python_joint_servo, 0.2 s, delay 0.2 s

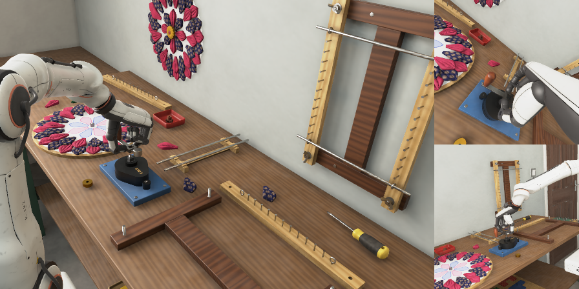R joints -49 1 111 -52 56 55, 480 360 899, 0 1 -100, 100 1 0, 10, tips 24 44 154, 25 87 156, 9 64 90, -15 60 80, -31 60 72. Torso joints 335. Base. Camera 7 -564 1524, 57 65 -50, 77 -64 5
arm.servo_j([-0.863, 0.019, 1.938, -0.911, 0.977, 0.960])
arm.gripper.move(0.010)
arm.move_thumb(0.024, 0.044, 0.154)
arm.move_index(0.025, 0.087, 0.156)
arm.move_middle(0.009, 0.064, 0.090)
arm.move_ring(-0.015, 0.060, 0.080)
arm.move_little(-0.031, 0.060, 0.072)
torso.move(0.335)
base.move(0.000, 0.000, 0.000)

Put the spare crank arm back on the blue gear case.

arm.servo_j([-0.860, 0.006, 1.966, -0.906, 0.949, 0.961])
arm.gripper.move(0.000)
arm.move_thumb(0.027, 0.067, 0.143)
arm.move_index(0.030, 0.064, 0.143)
